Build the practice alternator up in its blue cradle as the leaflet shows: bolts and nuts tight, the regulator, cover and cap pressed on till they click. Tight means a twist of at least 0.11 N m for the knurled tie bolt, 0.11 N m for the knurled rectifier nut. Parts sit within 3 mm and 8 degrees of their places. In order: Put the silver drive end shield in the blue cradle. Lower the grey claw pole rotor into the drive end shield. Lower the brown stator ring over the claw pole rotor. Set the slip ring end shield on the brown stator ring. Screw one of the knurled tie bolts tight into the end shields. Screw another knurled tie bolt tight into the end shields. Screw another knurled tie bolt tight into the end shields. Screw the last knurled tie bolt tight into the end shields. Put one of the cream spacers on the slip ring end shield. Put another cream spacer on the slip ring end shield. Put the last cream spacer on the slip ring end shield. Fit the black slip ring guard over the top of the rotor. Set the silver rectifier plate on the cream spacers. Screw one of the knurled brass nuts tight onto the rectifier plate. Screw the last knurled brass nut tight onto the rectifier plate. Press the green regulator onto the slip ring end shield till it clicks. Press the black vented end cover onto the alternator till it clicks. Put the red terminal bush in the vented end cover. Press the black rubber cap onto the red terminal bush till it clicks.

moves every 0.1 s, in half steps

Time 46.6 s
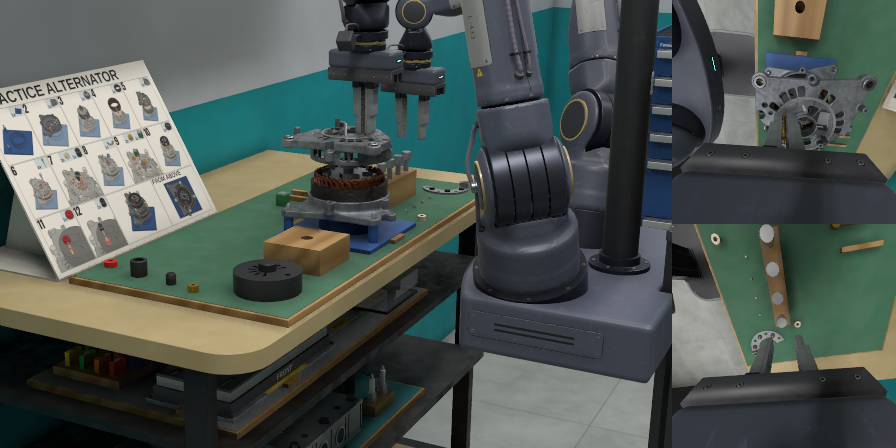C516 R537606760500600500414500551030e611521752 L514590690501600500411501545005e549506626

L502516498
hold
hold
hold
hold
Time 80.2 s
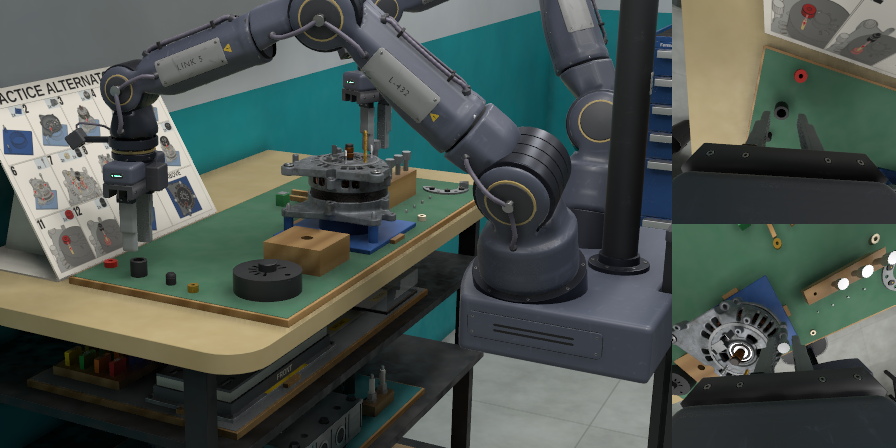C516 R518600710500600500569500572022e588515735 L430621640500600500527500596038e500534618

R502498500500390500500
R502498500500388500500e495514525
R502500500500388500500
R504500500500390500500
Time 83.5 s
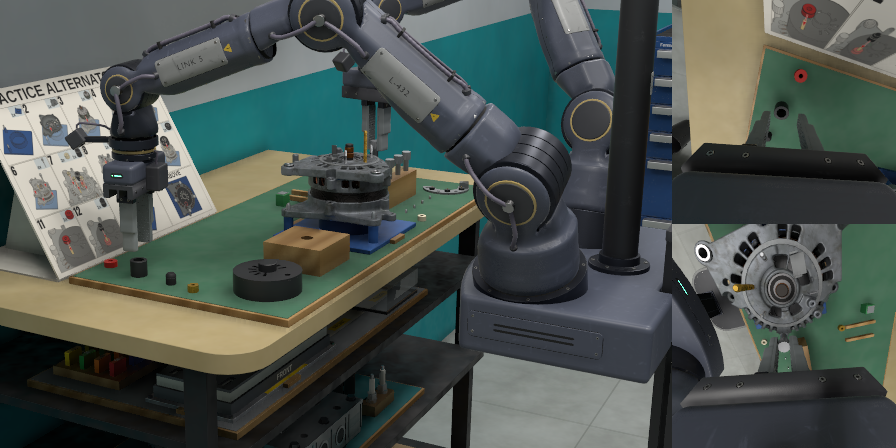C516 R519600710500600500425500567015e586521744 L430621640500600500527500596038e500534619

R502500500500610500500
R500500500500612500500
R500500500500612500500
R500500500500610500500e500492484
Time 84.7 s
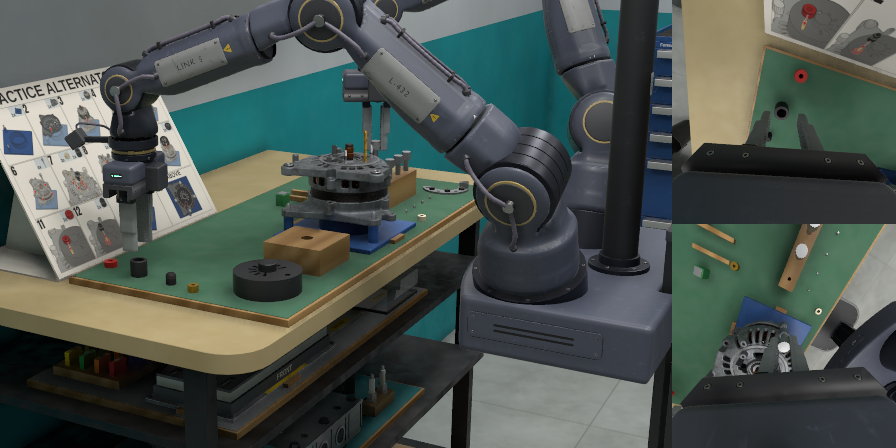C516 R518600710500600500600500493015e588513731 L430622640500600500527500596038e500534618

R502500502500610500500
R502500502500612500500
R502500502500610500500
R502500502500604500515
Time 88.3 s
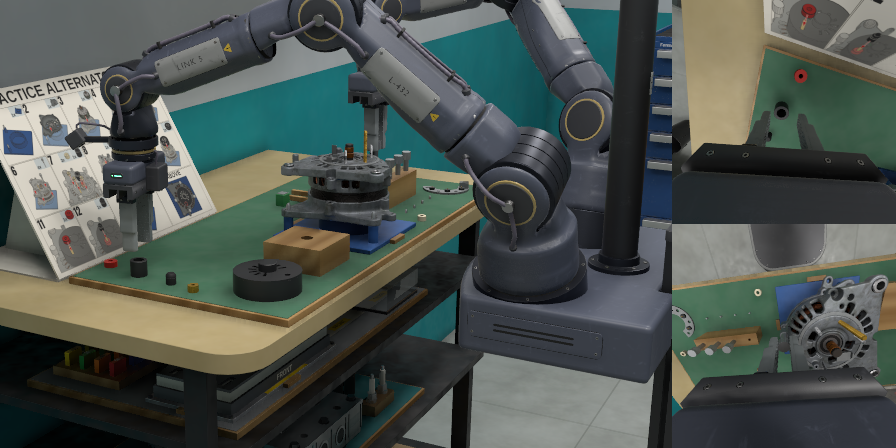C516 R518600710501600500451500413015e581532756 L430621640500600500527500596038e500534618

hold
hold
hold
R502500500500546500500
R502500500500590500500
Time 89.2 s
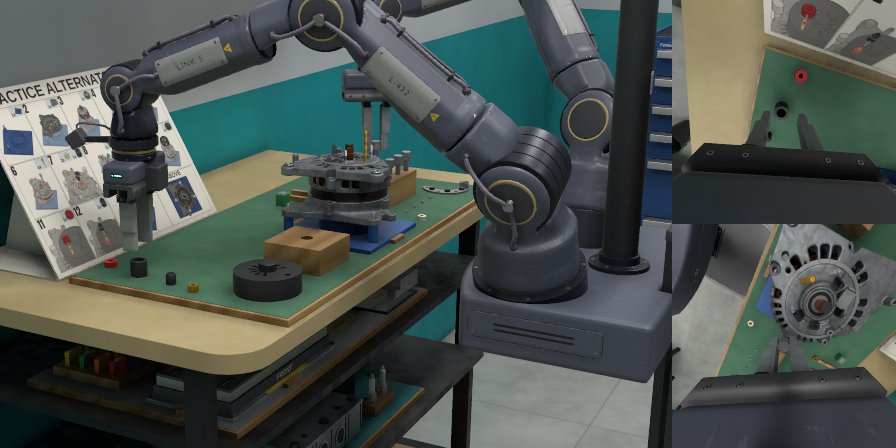C516 R518600710500600499400500498015e584525750 L430621640500600500527500596038e500534618

R502500500500606500500
R502500500502606500500e506484479
R502500500502608500500
R502500500500608500500
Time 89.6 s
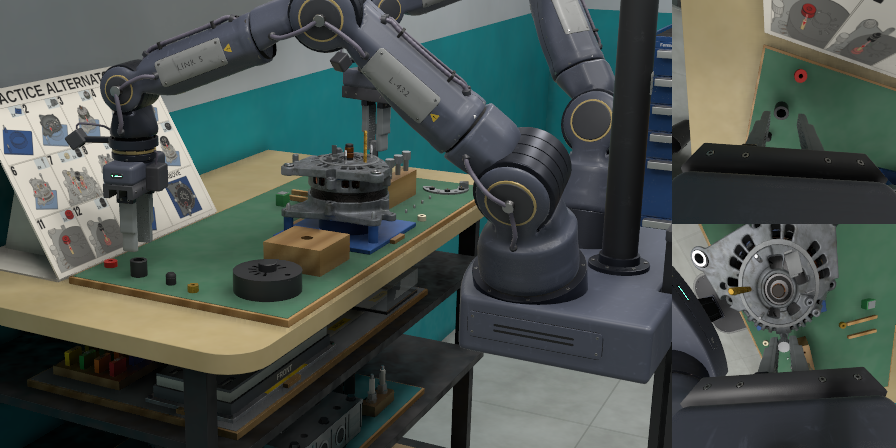C516 R519600710500600500428500570015e586521744 L430622640500600500527500596038e500534618

R502500500500606500500
R502500500500608500500
R502500500500608500500
R502500502500606500500e500492484
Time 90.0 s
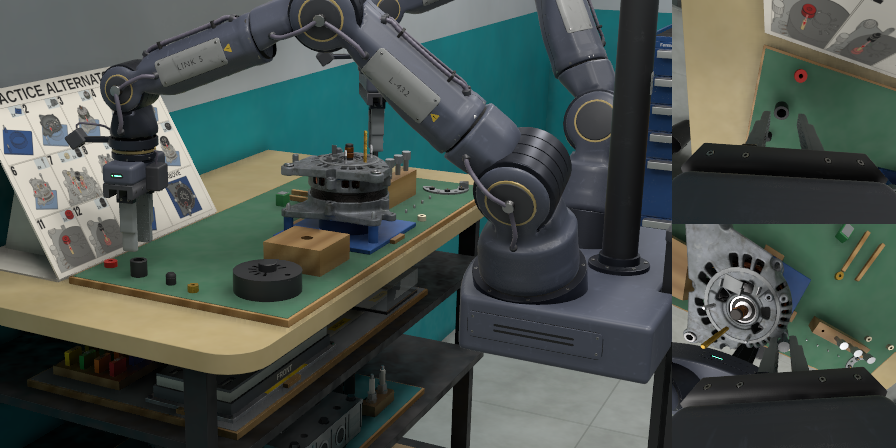C516 R519601710500600500500500600015e587517739 L430621640500600500527500596038e500534618

R502500502500608500500
R502500502500608500500
R502500502500606500500
R502500502500602500500
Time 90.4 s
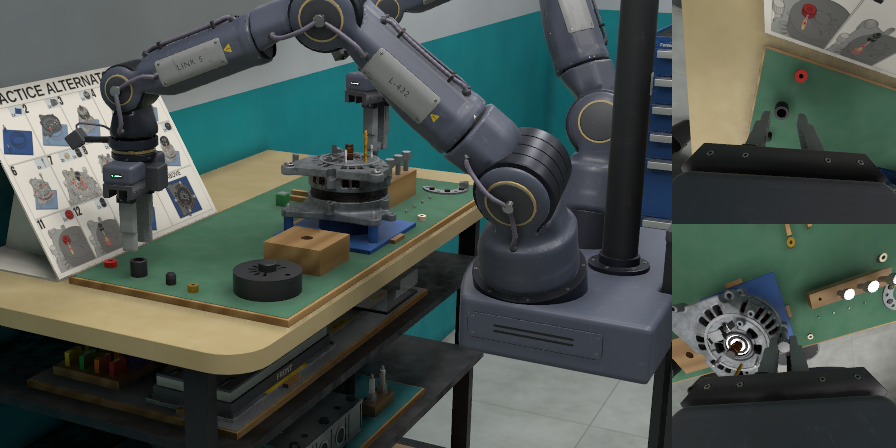C516 R519601710500600500572500570015e588515735 L430621640500600500527500596038e500534618

R502500502500578500500
R502498500500468500500
hold
hold
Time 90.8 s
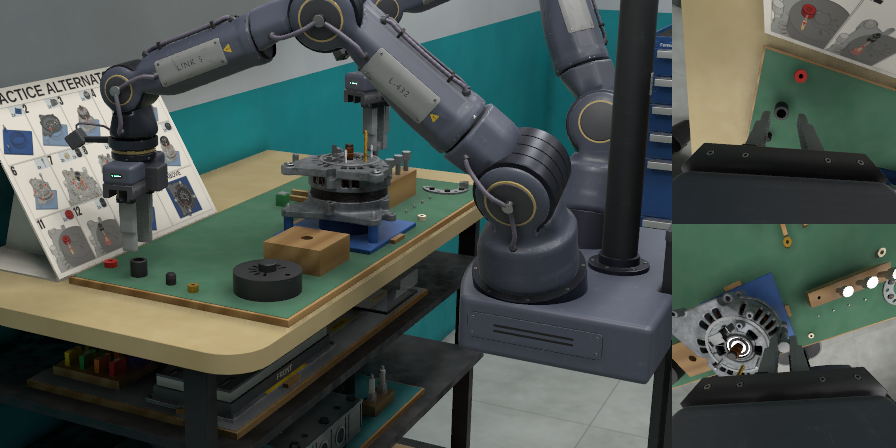C516 R518601710500600500568500573015e588515734 L430622640500600500527500596038e500534618

hold
hold
R502498500500544500500
R502498500500584500514
R502498500500568500507
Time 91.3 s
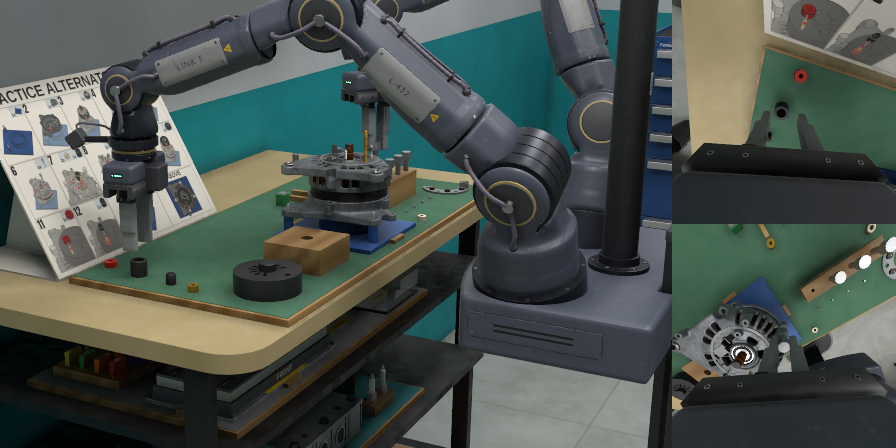C516 R518601710500600500587500550015e588514733 L430621640500600500527500596038e500534618

R502498500500528500500
R502498500500508500500
hold
hold
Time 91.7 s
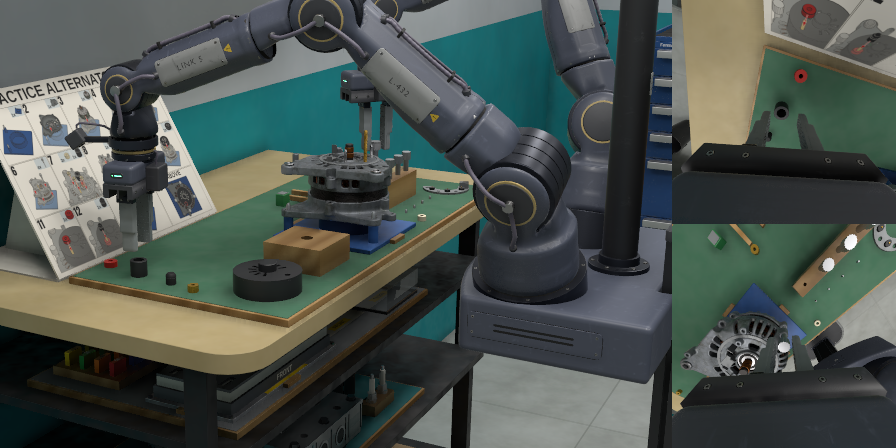C516 R518600710500600500592500538022e588513732 L430621640500600500527500596038e500534618

hold
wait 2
R504474502500498502500
R505452505500488502508
R509458523500456500500
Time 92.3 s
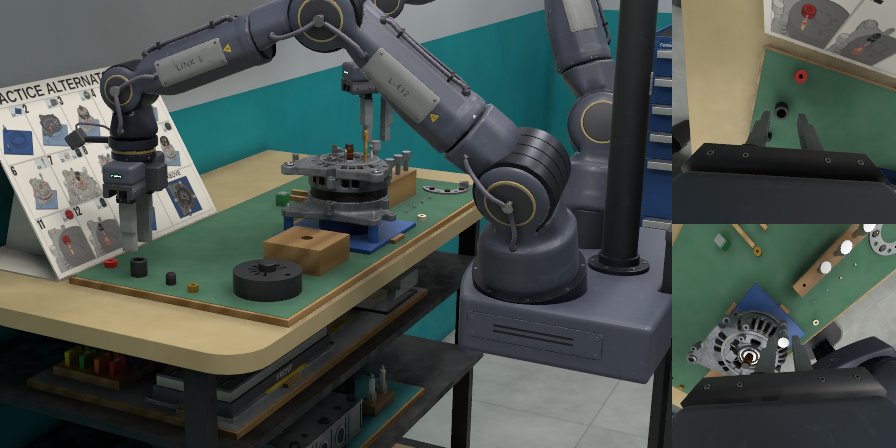C516 R519595711499600500591501541022e591513732 L430621640500600500527500596038e500534618

R513478543500420500500
R514494553500402500500
R516506552500398500500e516510530
R516512550500396500500
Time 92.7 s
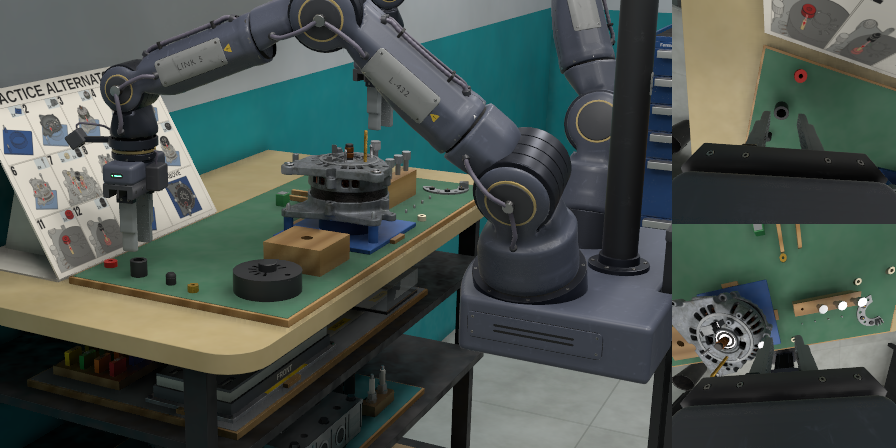C516 R521593721500600499546501589030e596514736 L430621640500600500527500596038e500534618

R516516552502396500500
R516522552502396500500
R516526550500398500500
R516528548500404500500
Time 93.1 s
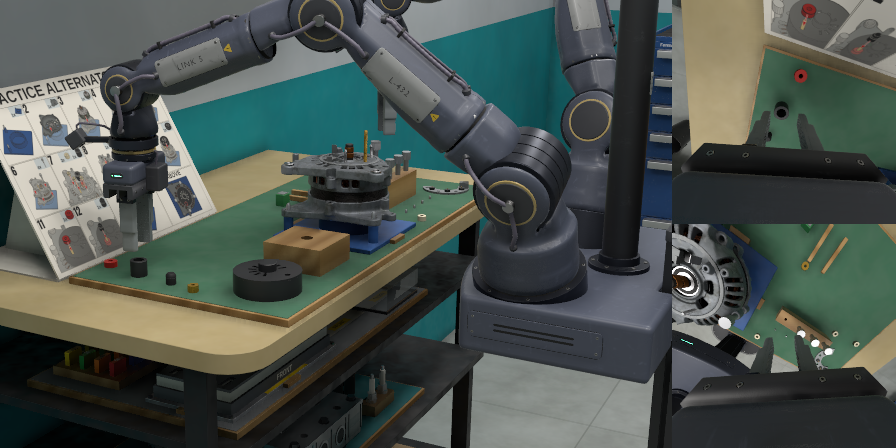C516 R524598732500600499472501596030e599516742 L430621640500600500527500596038e500534618

R513532545500410500500
R510534531500438500500
R506532515500464502500
R505520505500484502500
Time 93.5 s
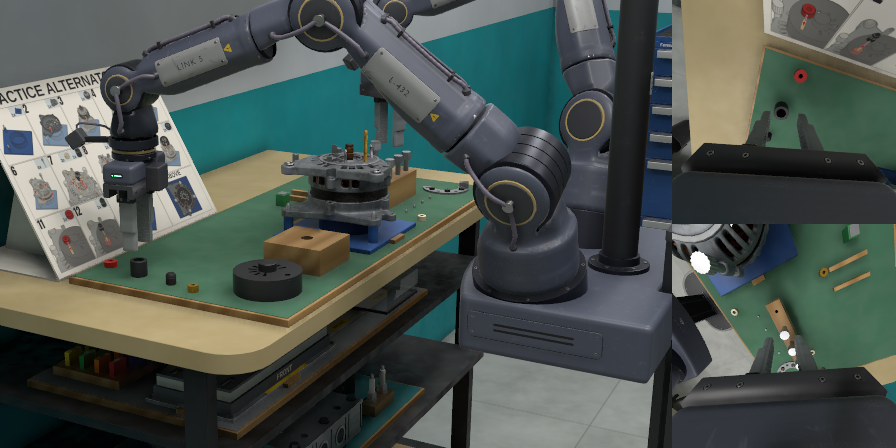C516 R526605739500600499430501572030e599518746 L430621640500600500527500596038e500534618

hold
hold
R502500500
R502502500
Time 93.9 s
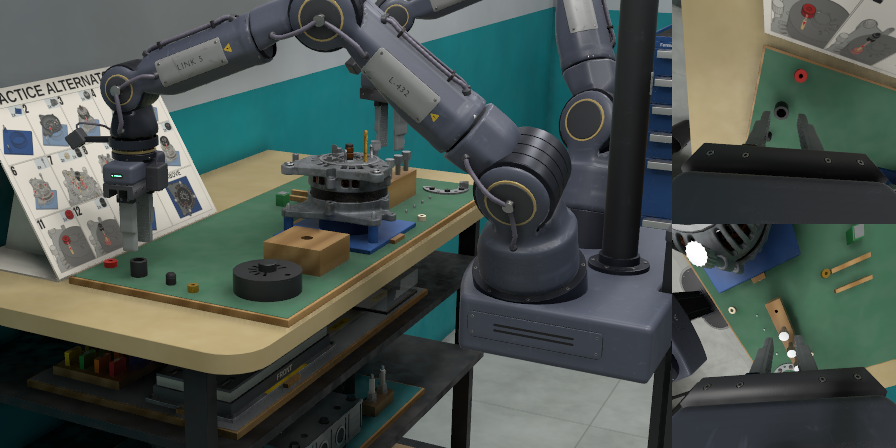C516 R526606739500600499429500570030e599518746 L430621640500600500527500596038e500534618

R502518500
R502534500
R502540500
R502534500e486516516
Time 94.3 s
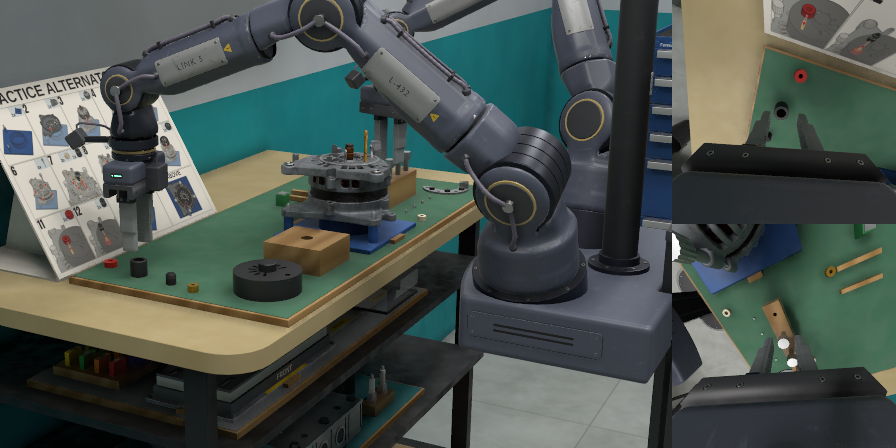C516 R526613739500600499429501570030e597520748 L430621640500600500527500596038e500534618

R504518498
R502506498
hold
R502498500502500500470
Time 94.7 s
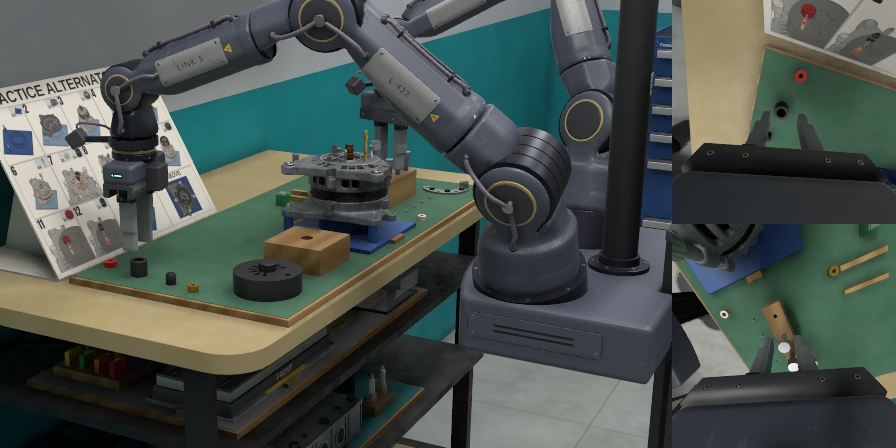C516 R526615739500600499429500570030e596521749 L430621640500600500527500596038e500534618

hold
hold
hold
hold
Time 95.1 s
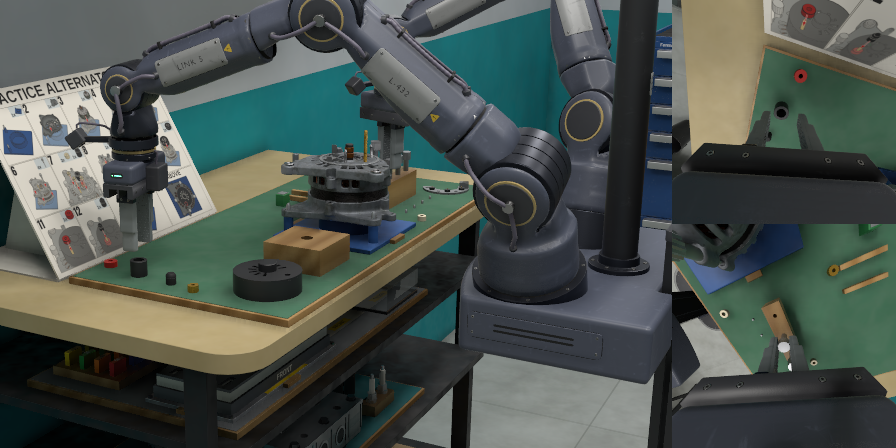C516 R526615739500600500429500570015e596521749 L430621640500600500527500596038e500534618

hold
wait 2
R502476500
R502450500
R502434498
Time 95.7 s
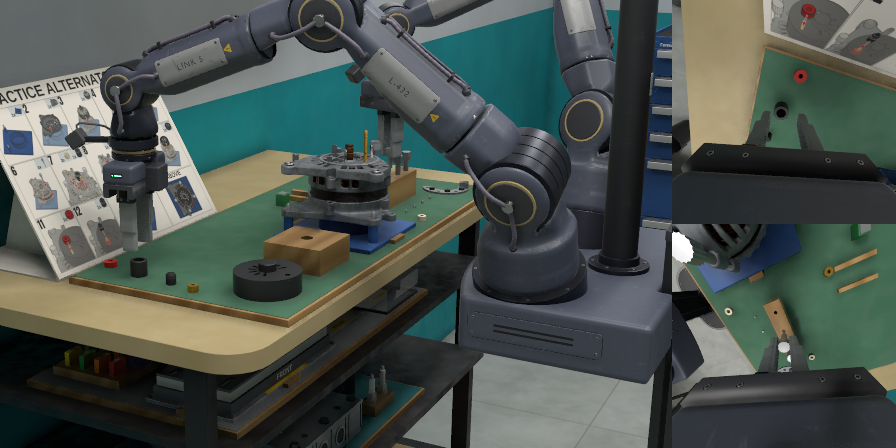C516 R526608739500600500429500570015e598519747 L430621640500600500527500596038e500534618

R500428496500498500500
R495426489500486500500
R491428475500472498500
R480426452500450500500
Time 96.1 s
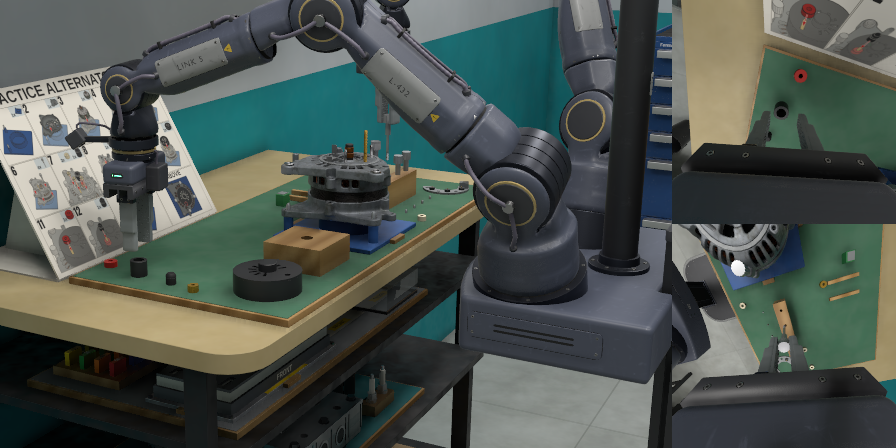C516 R524592735500600500419500559015e601517744 L430621640500600500527500596038e500534618

R472430435500432500500
R469432425500422500500
R467436421500418500500
R466452415500412500500e434520506
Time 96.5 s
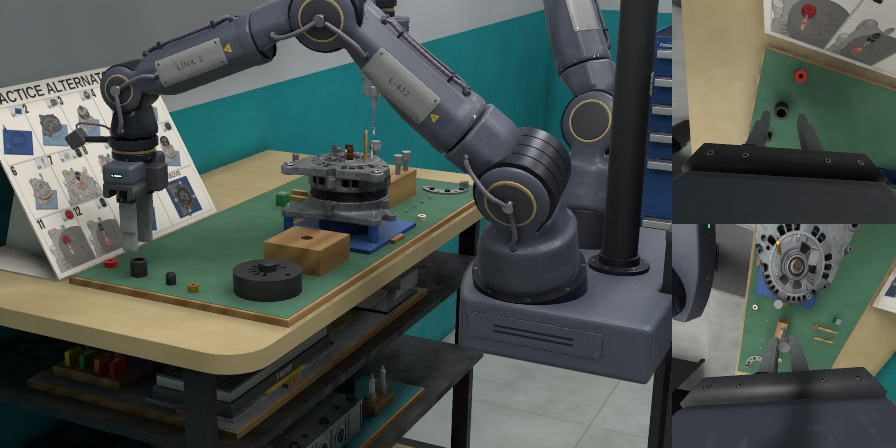C516 R517578719500600500400500503015e593518743 L430621640500600500527500596038e500534618

R463470410500404500500e422526503
R461484406498400500500
R460490404498400500500
R460494404500400500500
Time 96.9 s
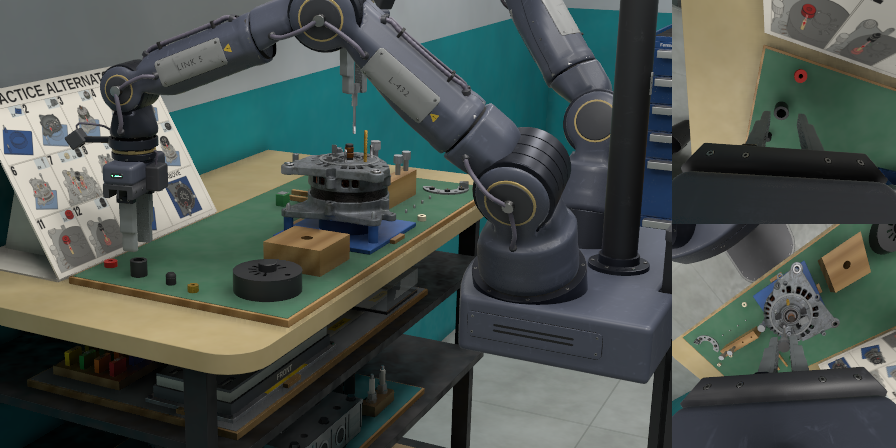C516 R508575699501600500425501434015e576523741 L430622640500600500527500596038e500534618

R461498408500402502500
R464508416500410502500
R471518429500424500500
R485534455498454500500
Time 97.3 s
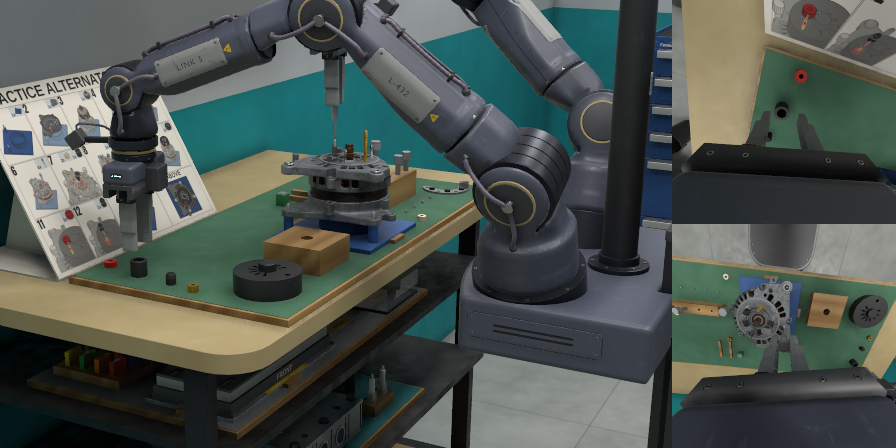C516 R501578682501600501477501403015e560530733 L430622640500600500527500596038e500534618

R494548481498478500500
R500548498
R502538500e491516513
R504520500e495512511
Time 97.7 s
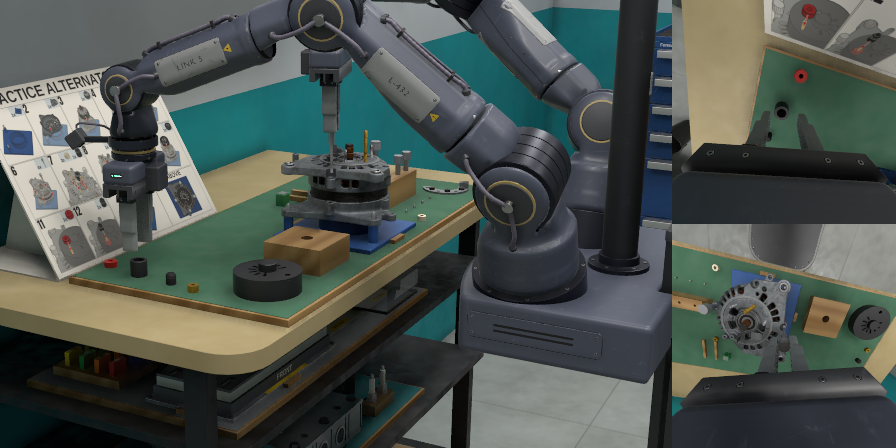C516 R500587680501600500482500402015e556533734 L430621640500600500527500596038e500534618

R504506502
hold
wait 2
R502502502
R500506502
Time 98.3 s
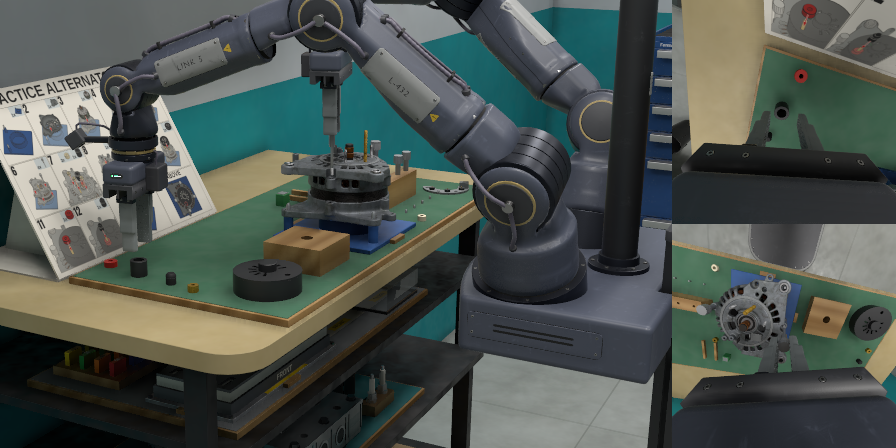C516 R500588680501600500482500402015e556534735 L430622640500600500527500596038e500534618

R500506502
hold
R504500500
R504502500
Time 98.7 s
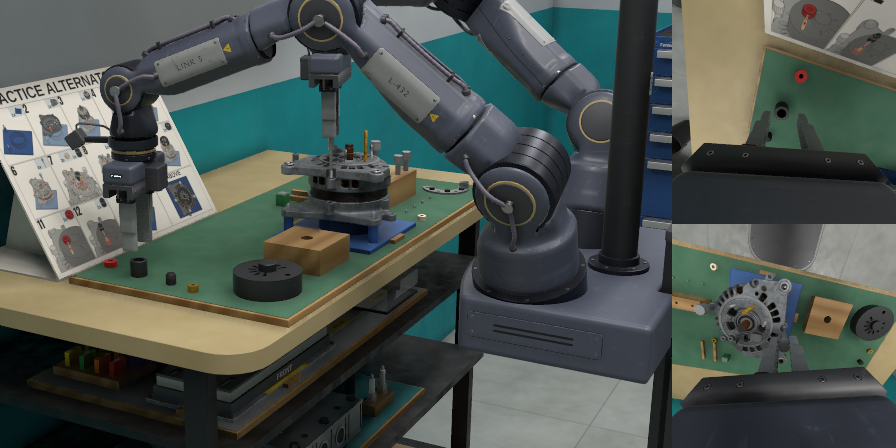C516 R500589681501600500482500402015e556534735 L430622640500600500527500596038e500534618

R502504502
R502504502
hold
R504502500
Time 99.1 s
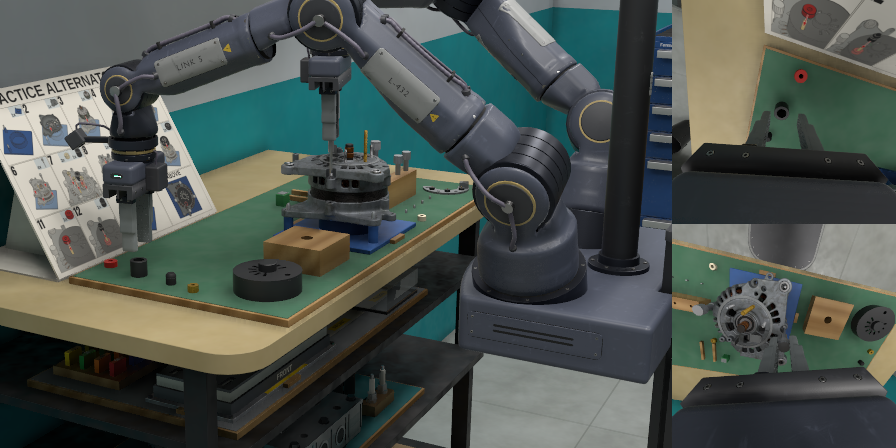C516 R500590681501600500482500402015e556535735 L430622640500600500527500596038e500534618

R504506500
R502510502
R502510502
R502510500
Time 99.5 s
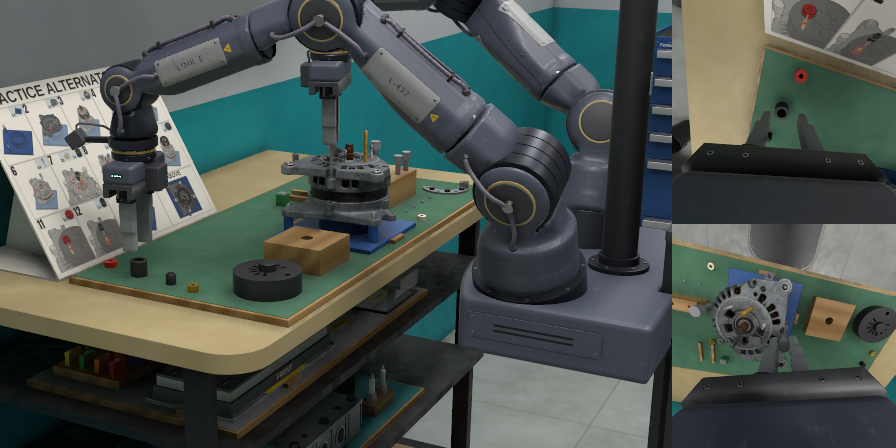C516 R500592681501600500482500402015e556535735 L430622640500600500527500596038e500534618

R502510500
R502510502
R504510502
R504510500
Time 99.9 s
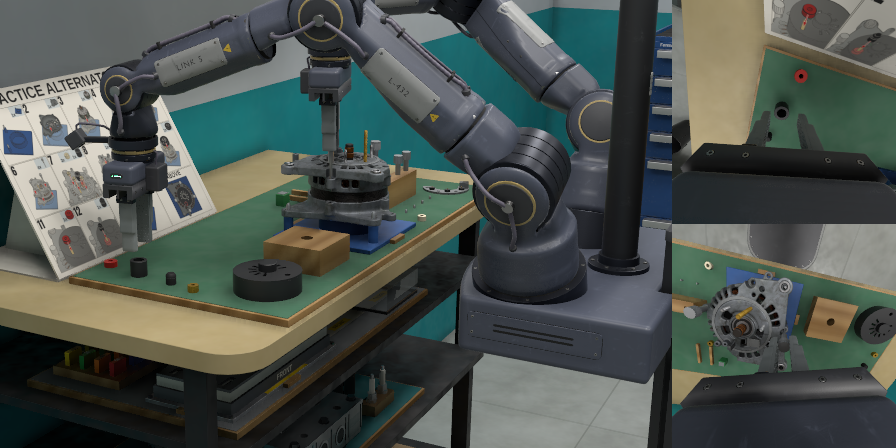C516 R500594681501600500482500402015e555536736 L430622640500600500527500596038e500534618

R502510500
R502510500
R502510502
R502510502
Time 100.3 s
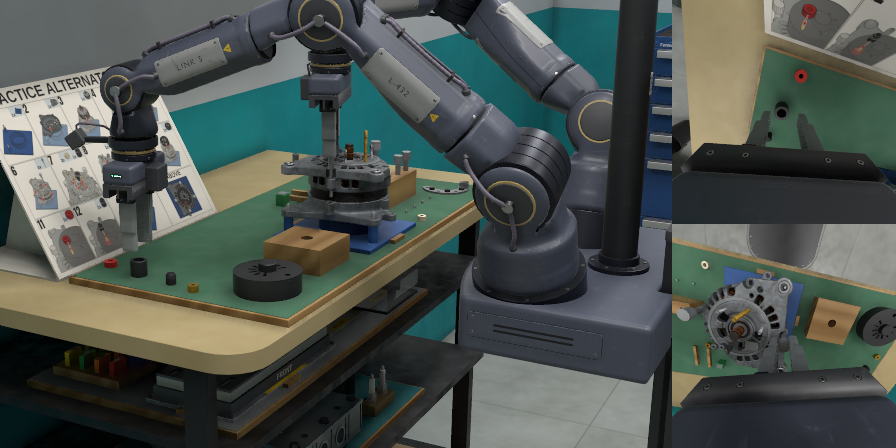C516 R500597681501600500482500402015e555537736 L430622640500600500527500596038e500534618

R502510500
R504510500
R504510500
R502498500
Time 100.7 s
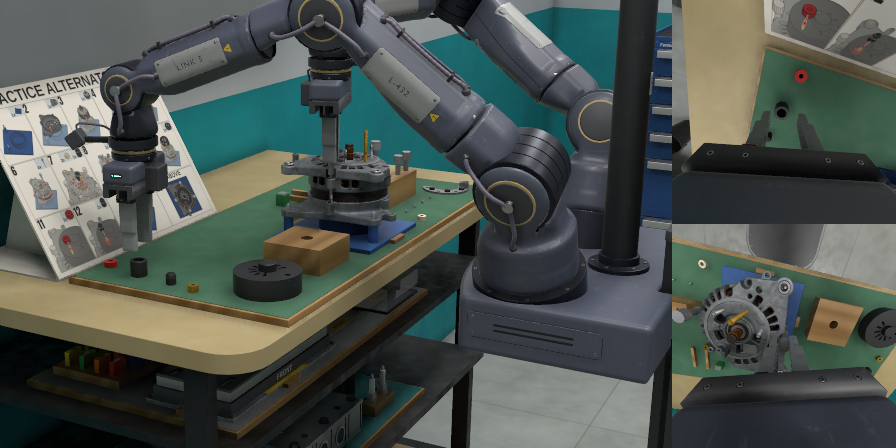C516 R500599681501600500482500402015e555537736 L430621640500600500527500596038e500534618

hold
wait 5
R502500502
hold
R500502502
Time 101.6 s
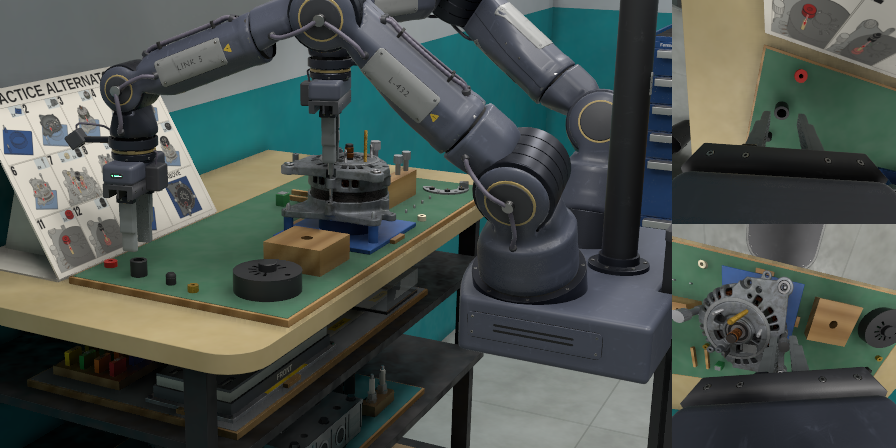C516 R500599681501600500482500402015e554537736 L430621640500600500527500596038e500534618

R502502500
hold
R504502500
hold
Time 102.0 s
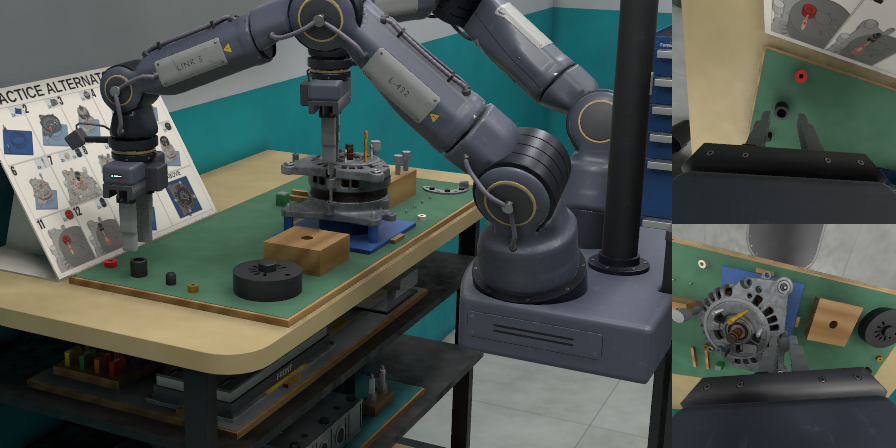C516 R500599681501600500482500402015e554537736 L430622640500600500527500596038e500534618

R506502501
hold
R504502504
hold
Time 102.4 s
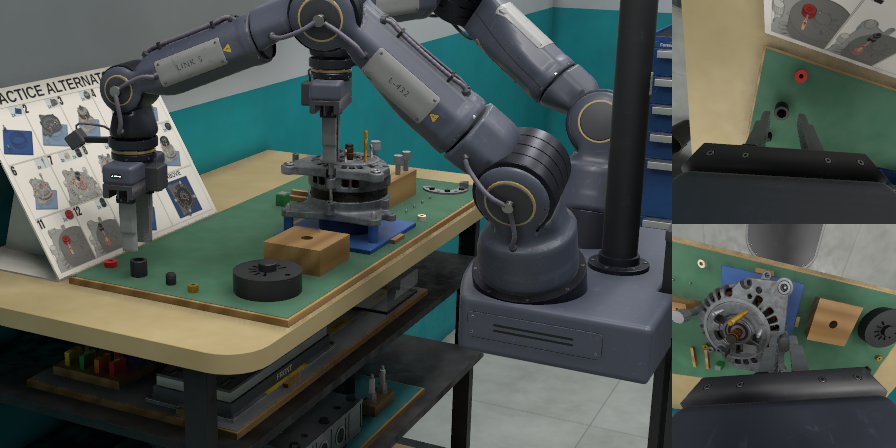C516 R500599681500600500482500402015e555537737 L430622640500600500527500596038e500534618

R502502504
R500502502
hold
hold
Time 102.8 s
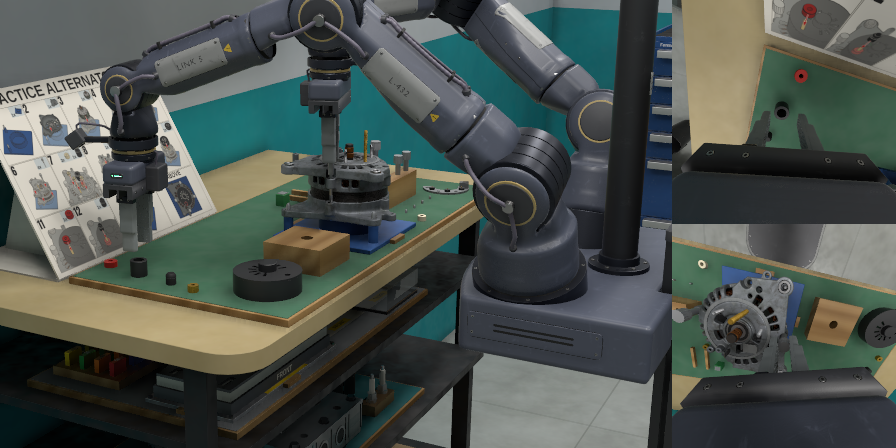C516 R500599681501600500482500402015e554537736 L430621640500600500527500596038e500534618

R502502500
hold
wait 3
R500502502
R500502500
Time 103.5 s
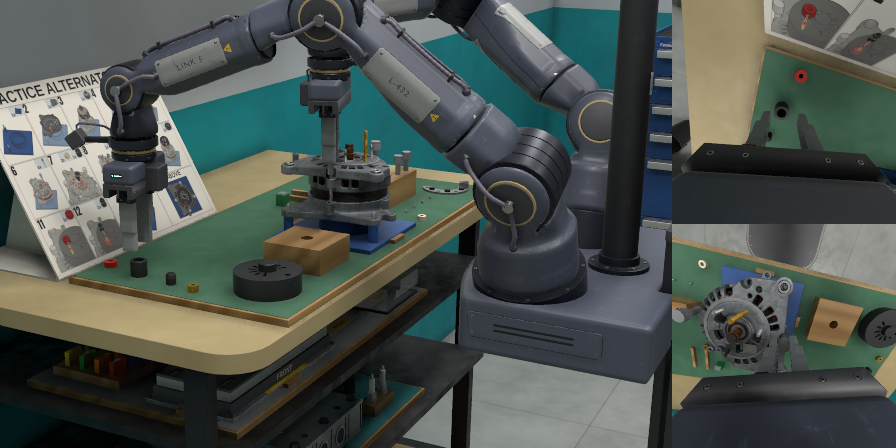C516 R500599681501600500482500402015e554537736 L430622640500600500527500596038e500534618

R500502498
R502500498
R504502498
R506502497
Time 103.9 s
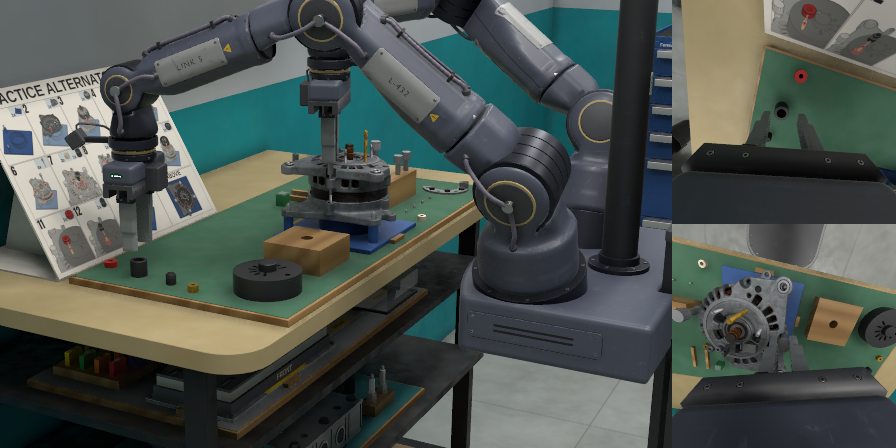C516 R500599680501600501482501402015e554537736 L430622640500600500527500596038e500534618

hold
R506500499
R508502501
hold
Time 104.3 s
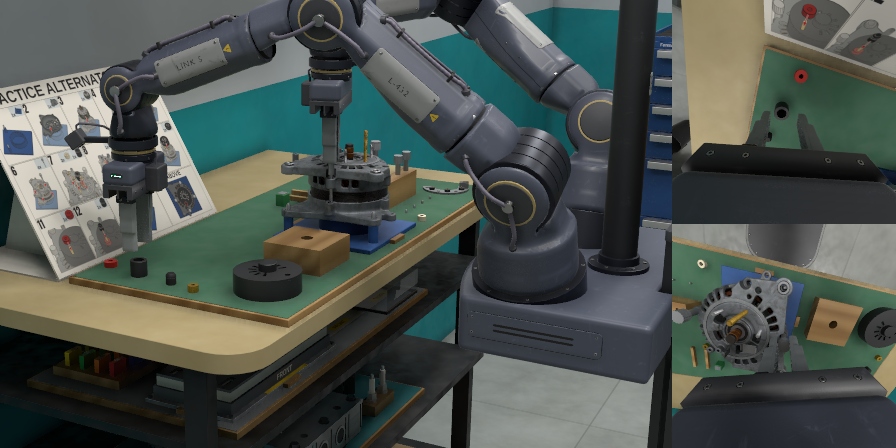C516 R500599680500600500482500402015e555537736 L430622640500600500527500596038e500534618

R506502503
R504502504
R503502506
hold
